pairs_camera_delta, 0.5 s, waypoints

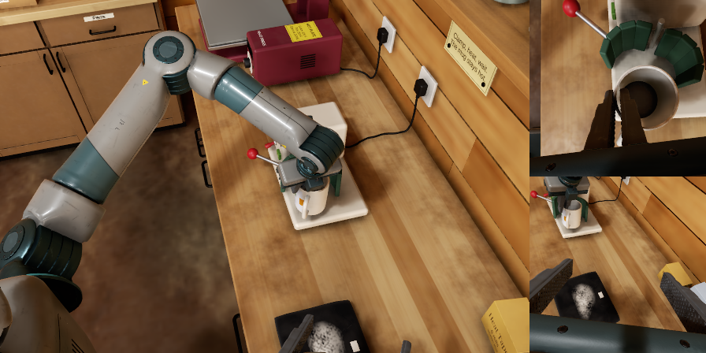R 128 230 662, 37 -21 90, 92 16 -35, 128. L 80 24 1123, -10 29 95, 95 -25 17, 8. Camera 1889, -4 -65 -76

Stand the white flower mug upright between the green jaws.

R: position x=-1 y=+0 z=+0 rotation rx=+0.1 ry=+0.1 rz=+0.0 | L: position x=+0 y=-6 z=+6 rotation rx=+0.1 ry=-0.3 rz=-0.6 grip=-8
